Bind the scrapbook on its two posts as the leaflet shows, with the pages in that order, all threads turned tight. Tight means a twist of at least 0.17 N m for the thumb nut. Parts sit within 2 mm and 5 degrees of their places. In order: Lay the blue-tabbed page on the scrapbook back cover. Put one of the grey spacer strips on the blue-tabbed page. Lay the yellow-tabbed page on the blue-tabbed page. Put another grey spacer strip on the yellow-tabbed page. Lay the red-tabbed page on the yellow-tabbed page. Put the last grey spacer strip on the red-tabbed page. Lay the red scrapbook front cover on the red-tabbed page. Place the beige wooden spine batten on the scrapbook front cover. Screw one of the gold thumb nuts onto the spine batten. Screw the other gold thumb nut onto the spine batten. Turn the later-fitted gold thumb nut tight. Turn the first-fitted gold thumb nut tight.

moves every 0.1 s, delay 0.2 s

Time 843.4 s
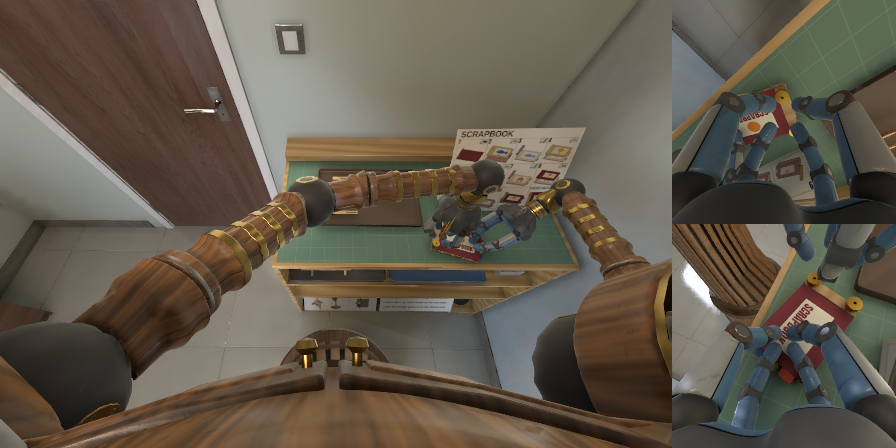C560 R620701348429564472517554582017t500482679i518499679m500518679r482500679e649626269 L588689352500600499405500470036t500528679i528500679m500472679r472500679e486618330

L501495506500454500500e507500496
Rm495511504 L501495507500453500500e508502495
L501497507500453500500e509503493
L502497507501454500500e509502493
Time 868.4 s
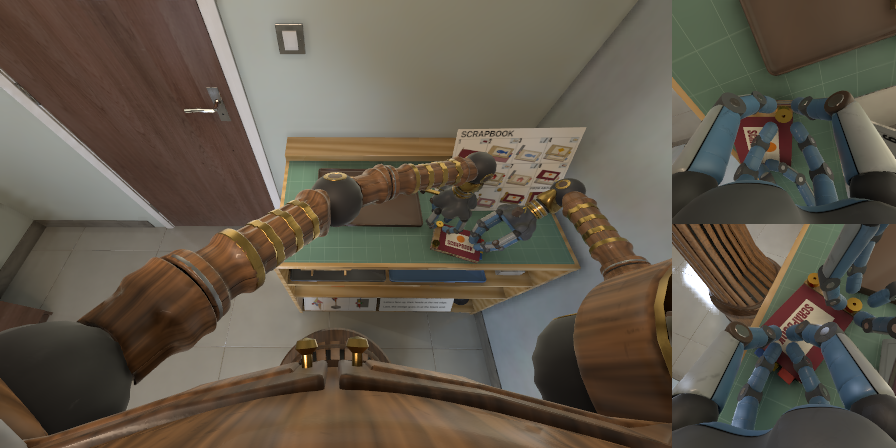C560 R620701348429564472517554582017t500482679i518499679m500518679r482500679e649626269 L593700368500600500441500581035t500527679i527500679m500473679r473500679e499609326

L499500499500453500500
L499499500500453500500
L498500499500453500500
Rm497511504 L499500499500453500500
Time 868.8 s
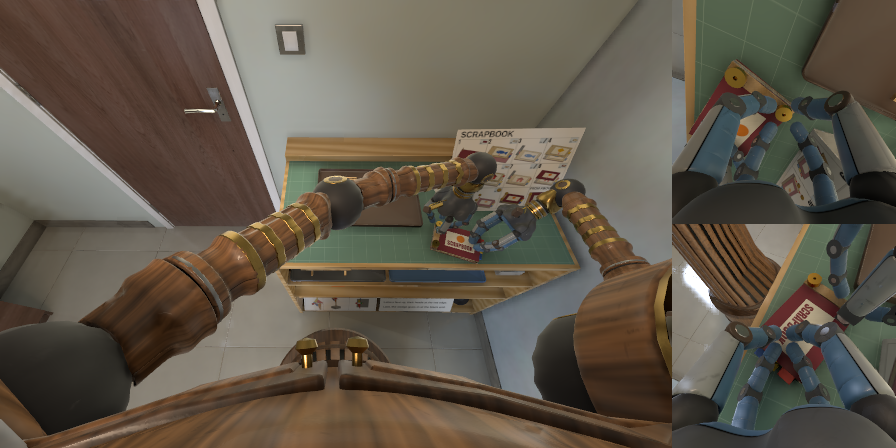C560 R620701348429564472517554582017t500482679i518499679m500518679r482500679e649626269 L593700368500600500402500521035t500527679i527500679m500473679r473500679e500610325

L499499498500453500500
L499499498500453500500e505499497
L499500499500453500500
L499499500500453500500
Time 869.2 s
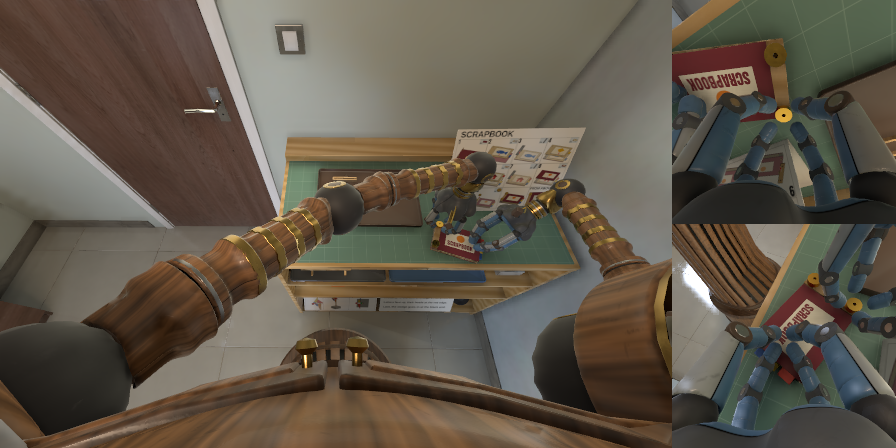C560 R620701348429564472517554582017t500482679i518499679m500518679r482500679e649626269 L593700368500600500413500451035t500527679i527500679m500473679r473500679e500612324

L499500498500453500500
L499499499500453500500
Rm498511504 L499499499500452500500
L498499499500452500500
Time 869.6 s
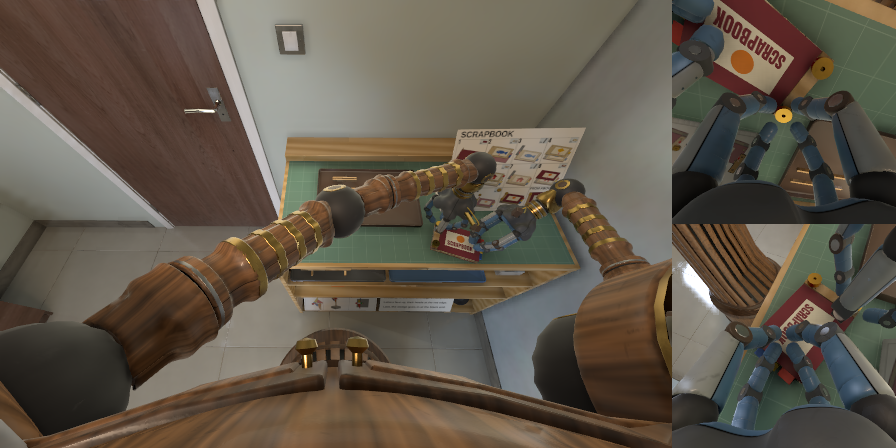C560 R620701348429564472517554582017t500482679i518499679m500518679r482500679e649626269 L593700368500600499467499406035t500527679i527500679m500473679r473500679e501614322

L498500499501453500500e503501498
L499499499501453500500
L499499500500453500500
L499500499500453500500
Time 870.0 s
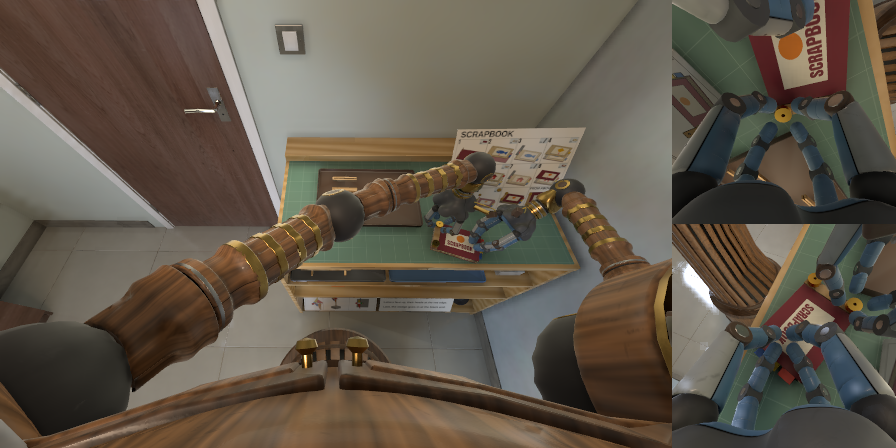C560 R620701348429564472517554582017t500482679i518499679m500518679r482500679e649626269 L593700368500600500539500408035t500527679i527500679m500473679r473500679e500615321

Rr480509506 L500499499501453500500
L499499498501453500500
L498500498500453500500e504500497
Rr480509507 L499501499500453500500
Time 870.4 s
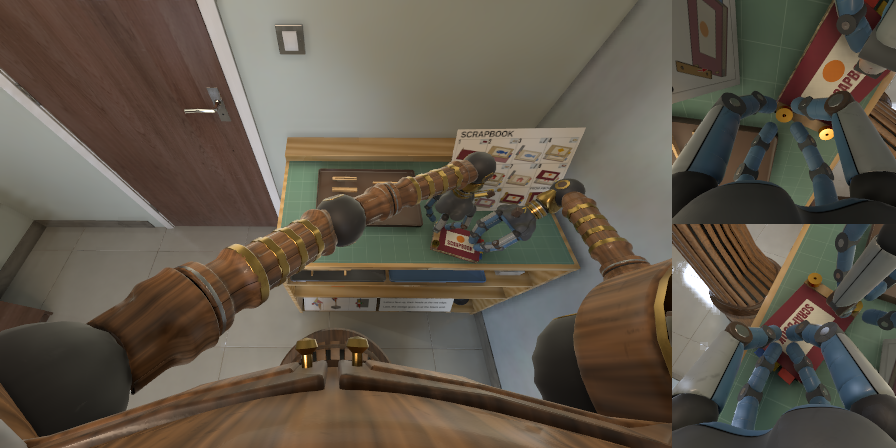C560 R620701348429564472517554582017t500482679i518499679m500518678r482500678e649626269 L593700368500600500590500457035t500527679i527500679m500473679r473500679e501618319

L499501500501456500500
L499501498500473500500
L499500499500491500500
Rm498511505
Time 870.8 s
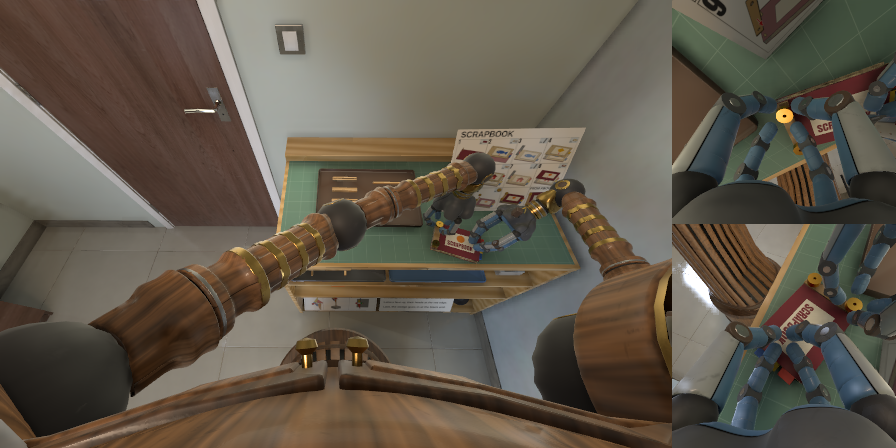C560 R620701348429564472517554582017t500482679i518499679m500518678r482500678e649626269 L593701368500600500599500515035t500527679i527500679m500473679r473500679e502619318

hold
Lt500498500i497500500m500503500r503500500
L499500499500501500500t500495500i494500500m500505500r506500500
Rr480509507 L499500499500502500500m500505500
Rr480509508 L499499498500503500500t500495500i494500500m500505500r506500500
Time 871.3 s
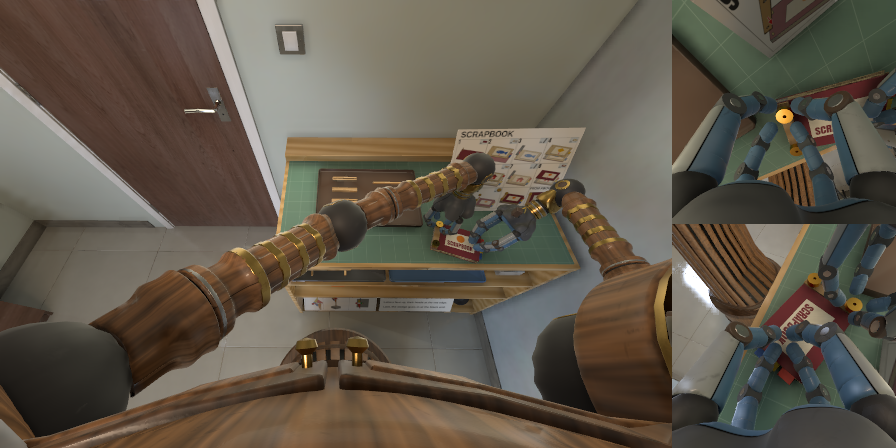C560 R620701348429564472517554582017t500482679i518499679m500518679r482500678e649626269 L593701368500600500599500516030t500525679i525500679m500475679r475500679e502619318

L499499499500503500500t500495500i494500500m500505500r506500500
Rm498512505 L499499499500505500500t500495500i494500499m500505499r506500499
L499499499500510500500t500501500i499500499m500503500r501500499
L498500499500525500500t500492495i485501491m500514492r515500491
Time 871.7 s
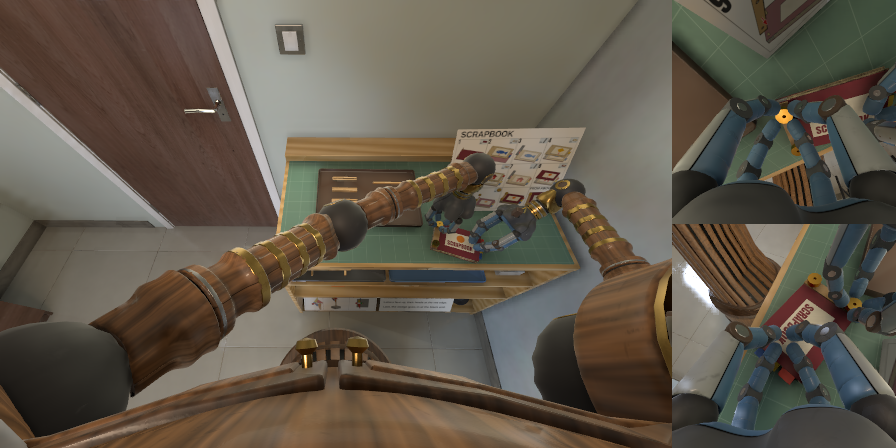C560 R620701348429564472517554582017t500482679i518499679m500518679r482500679e649626269 L593701368500600500599500510021t500520679i520500680m500479680r480500680e502618318

L499500499500540500500t500482489i472501482m500526483r527500482
L499499499500547499500t500475484i463501474m501534475r536499475e501493505
Rr479509507 L499500499500548499500t500480487i469501479m502528481r530499480
Rm498511505 L499502499500548500500t500486491m501526482r528500481
